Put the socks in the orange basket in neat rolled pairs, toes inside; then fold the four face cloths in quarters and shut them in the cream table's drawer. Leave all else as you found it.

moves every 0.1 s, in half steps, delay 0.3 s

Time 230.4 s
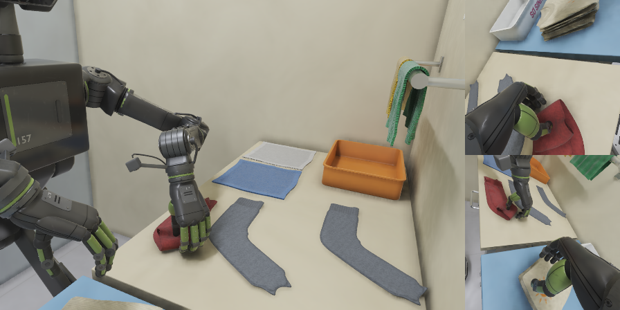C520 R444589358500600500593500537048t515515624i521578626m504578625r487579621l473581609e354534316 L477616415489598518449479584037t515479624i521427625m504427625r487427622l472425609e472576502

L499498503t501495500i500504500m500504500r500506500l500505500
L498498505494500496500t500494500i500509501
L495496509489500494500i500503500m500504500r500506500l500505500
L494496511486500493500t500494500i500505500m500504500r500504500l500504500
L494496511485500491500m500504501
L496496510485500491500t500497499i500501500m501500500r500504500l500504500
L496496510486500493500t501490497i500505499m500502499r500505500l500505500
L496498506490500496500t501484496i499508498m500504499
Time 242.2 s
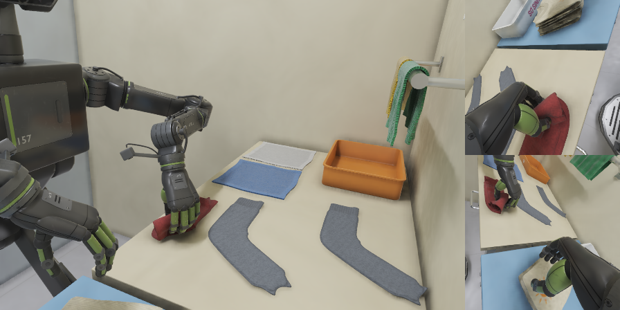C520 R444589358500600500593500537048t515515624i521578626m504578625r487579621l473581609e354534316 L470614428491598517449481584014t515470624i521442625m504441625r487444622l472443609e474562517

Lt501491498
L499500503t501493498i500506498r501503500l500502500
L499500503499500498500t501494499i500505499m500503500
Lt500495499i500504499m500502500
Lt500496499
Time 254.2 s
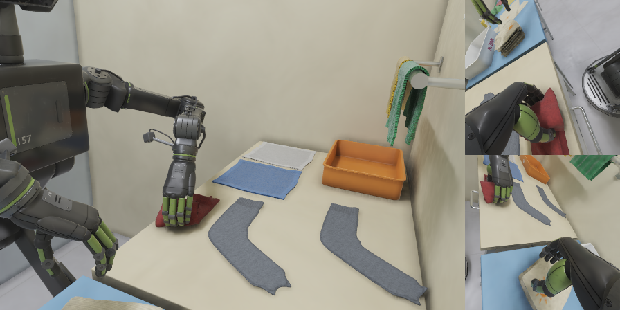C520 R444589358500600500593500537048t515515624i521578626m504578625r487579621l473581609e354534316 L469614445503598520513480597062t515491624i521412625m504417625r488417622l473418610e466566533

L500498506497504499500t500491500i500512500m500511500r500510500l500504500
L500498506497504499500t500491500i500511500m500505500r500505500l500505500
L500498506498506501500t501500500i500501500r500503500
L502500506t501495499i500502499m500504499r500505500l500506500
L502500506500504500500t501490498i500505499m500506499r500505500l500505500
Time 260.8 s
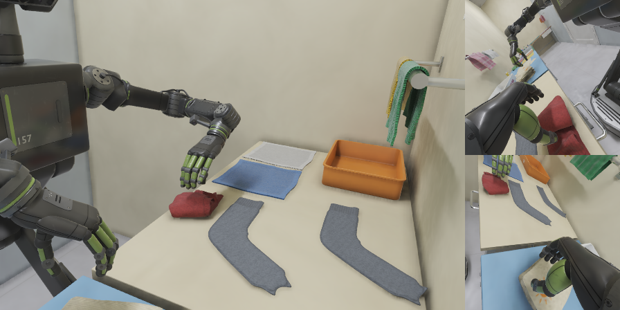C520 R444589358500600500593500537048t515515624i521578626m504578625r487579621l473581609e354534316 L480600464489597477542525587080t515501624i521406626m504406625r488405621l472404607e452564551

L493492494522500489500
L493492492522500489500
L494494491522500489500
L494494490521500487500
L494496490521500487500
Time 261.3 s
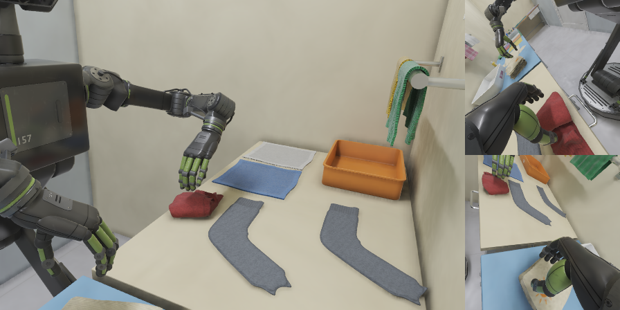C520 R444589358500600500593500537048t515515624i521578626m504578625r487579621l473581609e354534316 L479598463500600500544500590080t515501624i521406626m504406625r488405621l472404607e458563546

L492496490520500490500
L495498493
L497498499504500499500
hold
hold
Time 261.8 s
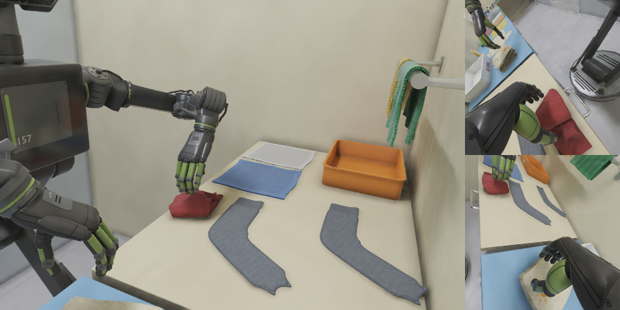C520 R444589358500600500593500537048t515515624i521578626m504578625r487579621l473581609e354534316 L478598460509598518543480588080t515501624i521406626m504406625r488405621l472404607e463563539

L494498496500498500500t500495500i500505500m500506500r500507500l500505502
L492500490500494500500t500488500i500511500m500512500r500513500l500511502
L486500482498490501500i500511500m500512500r500512500l501511502
L482502477498486501500t500498500i500499500m500500499r500504500l500504500
L479506474497484499500t500496500i500501500m500501500r500503500l500503500
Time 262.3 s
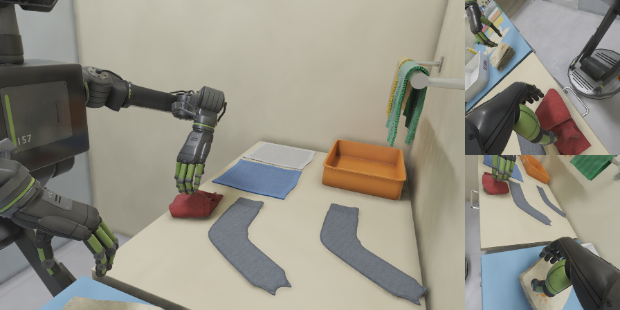C520 R444589358500600500593500537048t515515624i521578626m504578625r487579621l473581609e354534316 L478598460509598519542479588073t515498625i521409626m504409625r488409621l472407608e463564538

L481508475497482499500t500497500i500504500m500504500
L483510479498482501500i500504500m500505501e501504497
L484512483496482501500t500497500i500504500m500503500e499502498
L490514485496482501500t500496500i500502500
L491518489498482501500t500498500i500502500
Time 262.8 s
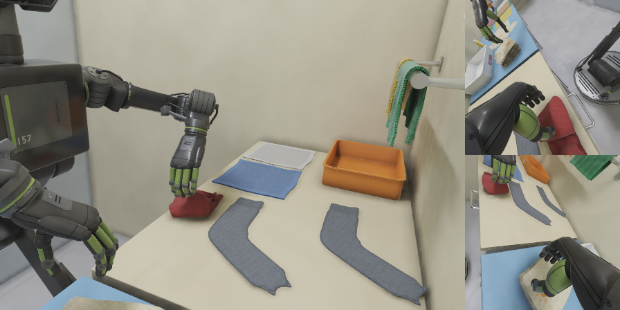C520 R444589358500600500593500537048t515515624i521578626m504578625r487579621l473581609e354534316 L474599453506598519529480594055t515488625i521418626m504419625r488419621l472418609e464565536

L493520494497484499500t500497500i500502500m500502500
L497524497496486500500t500501500i500501500m500501500
L498534501496490501500
L501540502496496500500m500499500
L501534502496498500500
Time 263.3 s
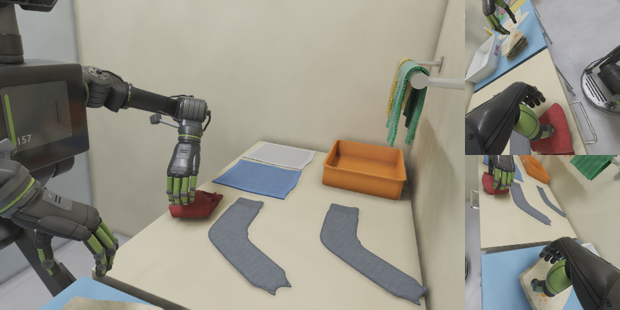C520 R444589358500600500593500537048t515515624i521578626m504578625r487579621l473581609e354534316 L471605450503598517514483597048t515484625i521421626m504421625r488419621l472418609e463567537

L498522501
L498508501
hold
hold
L498500501
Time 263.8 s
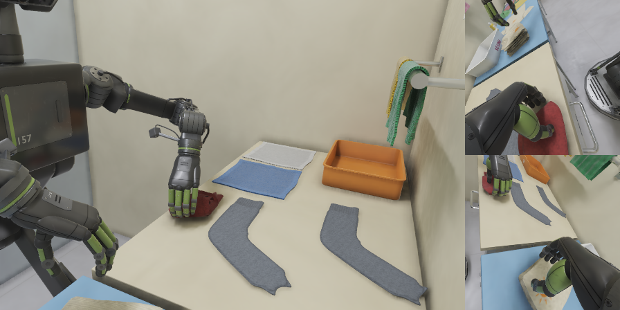C520 R444589358500600500593500537048t515515624i521578626m504578625r487579621l473581609e354534316 L471613450502599515510485598050t515486625i521421626m504420625r488419621l472418609e460570539

L498504501
L498510501498500501500
L498512501
L499512503
hold
Lt500499500
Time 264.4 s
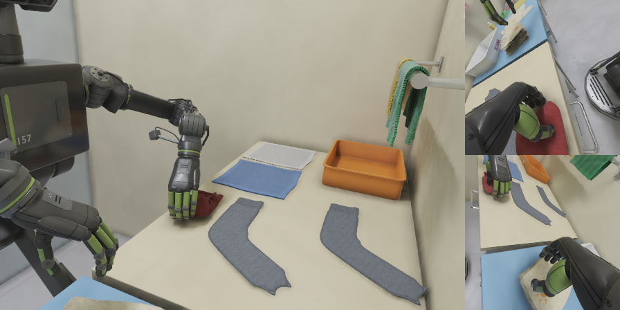C520 R444589358500600500593500537048t515515624i521578626m504578625r487579621l473581609e354534316 L471615450502599514510486598050t515486625i521421626m504420625r488419621l472418609e460571539

hold
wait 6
L500500506492500501500t500497500i500503500m500502500r500502500l500502500
L501496513486500502500t500488500i500513500m500512500r500512500l500512500
L500496515486500502500t500488500i500513500m500512500l500512500
L499498513489500500500t500489500i500507500m500511500r500512500l500511500
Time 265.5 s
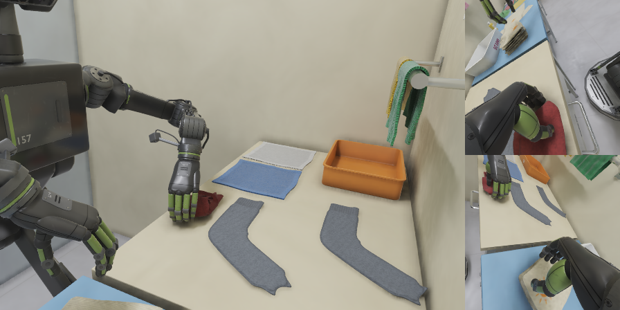C520 R444589358500600500593500537048t515515624i521578626m504578625r487579621l473581609e354534316 L471616450502599514510486598050t515486624i521421626m504420625r488419621l472418609e460571539

L499498509490500502500t500496500i500504500r500505500
L501498508490500502500t500496500r500503500
L499500509490500502500t500498499i500503499r500506500l500505500
L499500509492500501500t500493498i499505498m500503499r500508500l500507500
L499500507494500500500t501489497i499507498m500504499
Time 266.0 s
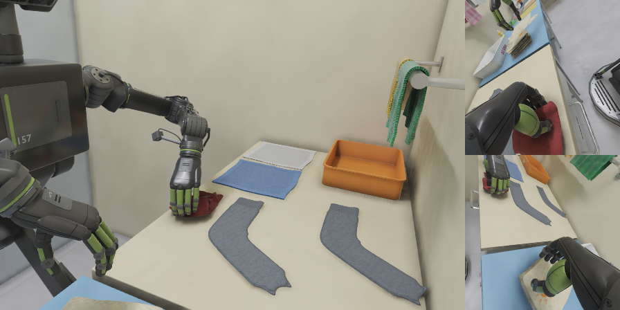C520 R444589358500600500593500537048t515515624i521578626m504578625r487579621l473581609e354534316 L472615452500600503510497599026t515475625i521434626m504435626r488434622l472433609e455568547

L500500504494500500500t501489498
hold
Li500502500m500502500r500502500l500501500
Lt499500500l500502500
Lt499501500i500501500r500503500l500502500
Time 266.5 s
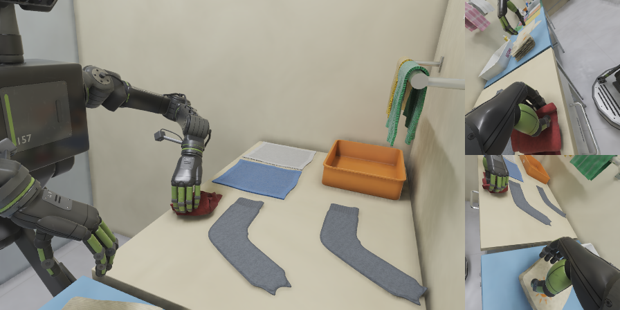C520 R444589358500600500593500537048t515515624i521578626m504578625r487579621l473581609e354534316 L472615454500600497510503599010t516465622i520442624m504439625r488442622l472440609e452567550

Lt499502500l501502500
Lt499502501i500500501
hold
Lt500502501
Lt500501501r500502500l500501500
Ll500502500
Lm500501500
hold
Li501501500r500502500l500501500
Lt499500500m500501500
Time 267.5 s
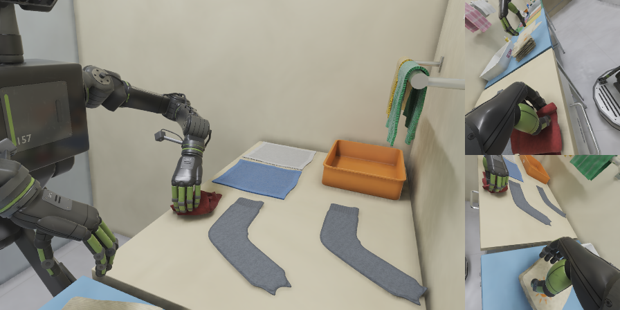C520 R444589358500600500593500537048t515515624i521578626m504578625r487579621l473581609e354534316 L472615454500600496510504599011t516467624i520442625m504440625r488446622l473444609e452567550

Li500501500
hold
L499500503i500501500m500501500l500501500
hold
hold
Lt500499500m500501500r500501499
hold
Li500501500
Lm500501500r500501500
Lr500502500l500501500
Li500502499
Lm500501500
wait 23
L499498507492502501500
L498496512482504503500t500495499i499503500m500502500
L499496513477504503500t500490498i499505499m500503499
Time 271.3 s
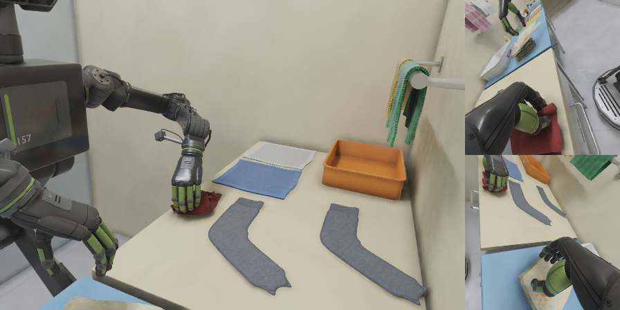C520 R444589358500600500593500537048t515515624i521578626m504578625r487579621l473581609e354534316 L472615454500600497510503599009t515467624i521444625m504443625r487448622l472447609e452567550

L500496511477502503500t501485495i499508497m500505498
L501496508482500503500t501485495i500509497m500505498r500502500l500502500
L500498506486498502500
hold
Lr500502499
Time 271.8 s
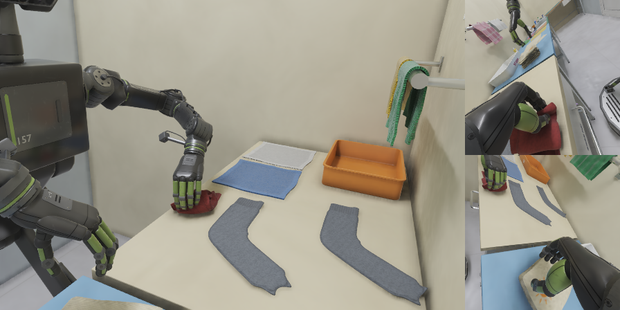C520 R444589358500600500593500537048t515515624i521578626m504578625r487579621l473581609e354534316 L472614456498598479512521597004t515464624i521445626m504444625r487448622l472447609e447564556

Lm501505498
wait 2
L499496503496502501500
L500494504492504501500
L502490506484508502500
L503486507478510505500
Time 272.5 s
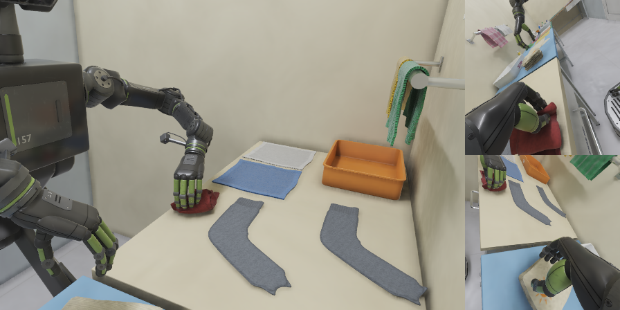C520 R444589358500600500593500537048t515515624i521578626m504578625r487579621l473581609e354534316 L472614456498597476512524596004t516464624i522445626m504445625r487449622l472449609e446563557

L504486509474512506500
L504486511472512505500
L505486513472512505500
L506488515473512507500
L508490514473512509500e500518494
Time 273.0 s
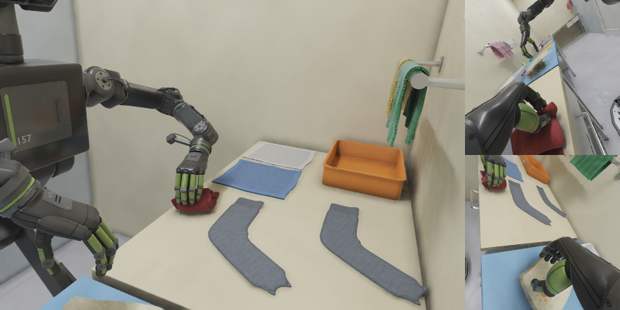C520 R444589358500600500593500537048t515515624i521578626m504578625r487579621l473581609e354534316 L473611457491591460518541589004t516464624i522445626m504445625r487450622l472449609e443564558

L509490516473514509500e503522490
L509492518473514507500e498536486
L509498518475512508500e494552481
L509504518475512508500e494558474
L509506516478512509500e495556472
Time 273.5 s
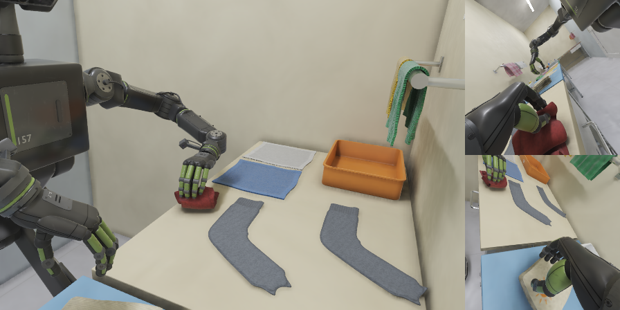C520 R444589358500600500593500537048t515515624i521578626m504578625r487579621l473581609e354534316 L475608461480577440524563573004t516463624i522444626m504445625r487450622l472449609e442570556

L506506510483508507500e497542475
L503506507491506504500e497530482
hold
hold
hold
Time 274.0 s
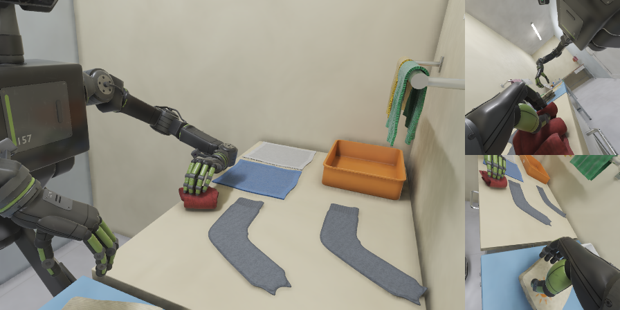C520 R444589358500600500593500537048t515515624i521578626m504578625r487579621l473581609e354534316 L476609464469562428525578557003t516463624i522444626m504445626r487450622l472449609e441583550

hold
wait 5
L500502504
L500504506e494512496
L503506507e493516492
L503504507e493514494
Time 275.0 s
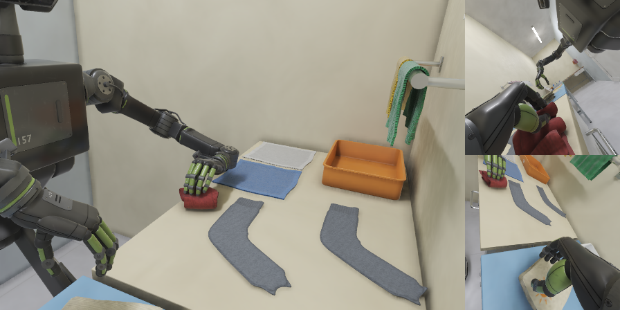C520 R444589358500600500593500537048t515515624i521578626m504578625r487579621l473581609e354534316 L477609464468562428526578556003t516463624i522444626m504445626r487450622l472449609e441583550

L500502504
hold
L498498501
hold
hold
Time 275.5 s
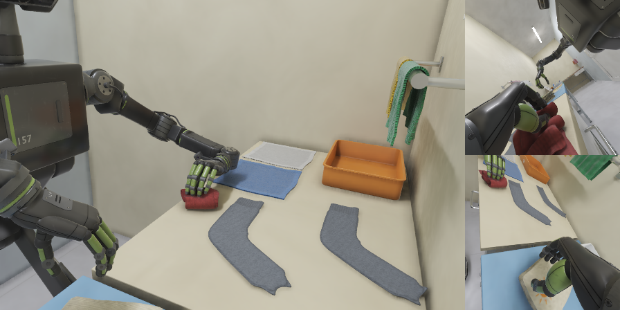C520 R444589358500600500593500537048t515515624i521578626m504578625r487579621l473581609e354534316 L477611466468562428526579556003t516463624i522444626m504445626r487450622l472449609e440586549

L500492506507494497500e490492513
L500486511517488493500t500497499i499500499m500496500r500492502l498492502e482482525
L499482513520488492500t499517502i500481501m500479501r499479502l497477503
L502480514520490492500t499533501i500467500m500467500r499463500l500463499
L505480517522494491500t499532500i500473499r501471499l502470496
L505480517523498493500i499483498m500484499
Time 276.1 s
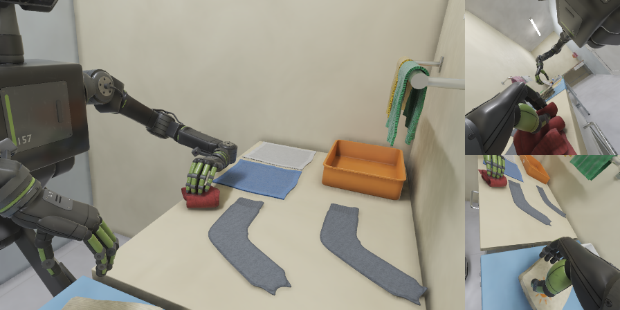C520 R444589358500600500593500537048t515515624i521578626m504578625r487579621l473581609e354534316 L478609468475570433525572565013t516466624i521439626m504437626r487440624l470439612e437582553

L503480512525500492500t500509499m500494499r501492498l502493497
L501480508524500490500t500505500
L497478503524500490500t500501500i500499500
L498478501523500493500
L497478499523500493500l499496499
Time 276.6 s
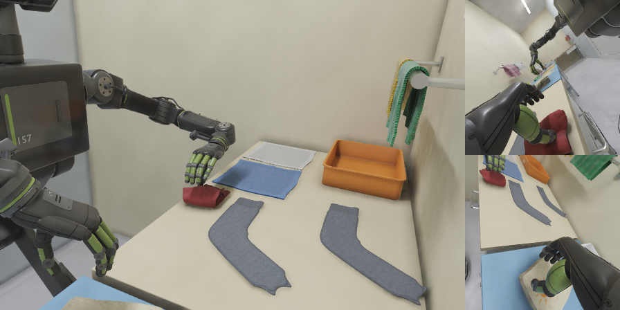C520 R444589358500600500593500537048t515515624i521578626m504578625r487579621l473581609e354534316 L479605472482583447527556579074t515498624i521409625m504408625r487409622l473411609e438573558

L497480497524500490500
L497480497524498490500
L497482497525498492500
L497486497525500492500
L499488496522500491500
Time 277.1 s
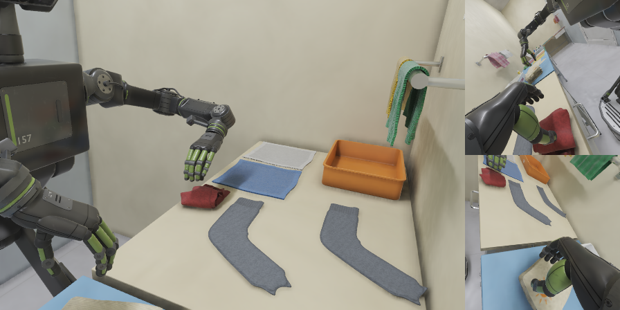C520 R444589358500600500593500537048t515515624i521578626m504578625r487579621l473581609e354534316 L480600473490595469531532590075t515498624i521408625m504408625r487408621l473407608e442564559

L497490493522500491500
L494492491525500492500
L493492488525500492500
L494492485524500490500
L493494483524500490500
